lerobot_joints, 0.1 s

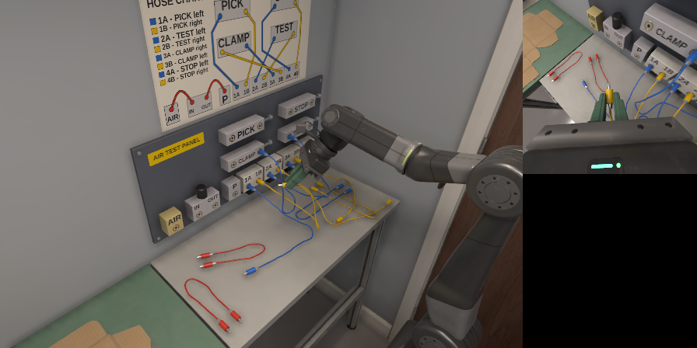R joints 3 10 75 30 72 -53, 540 27 227, 41 45 -79, 74 -68 -1, 12. Torso joints 219. Base. Camera 33 640 804, 58 -58 -57, -70 -71 0
{"j1.pos": 2.5, "j2.pos": 9.9, "j3.pos": 74.6, "j4.pos": 29.8, "j5.pos": 71.8, "j6.pos": -53.4, "grip.pos": 11, "t1.pos": 218.9, "forward.pos": 0.0, "left.pos": 0.0, "turn_left.pos": 0.0}

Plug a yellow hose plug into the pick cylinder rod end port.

{"j1.pos": 0.4, "j2.pos": 9.6, "j3.pos": 70.5, "j4.pos": 20.4, "j5.pos": 67.8, "j6.pos": -34.3, "grip.pos": 0, "t1.pos": 218.9, "forward.pos": -0.1, "left.pos": 0.0, "turn_left.pos": 0.0}
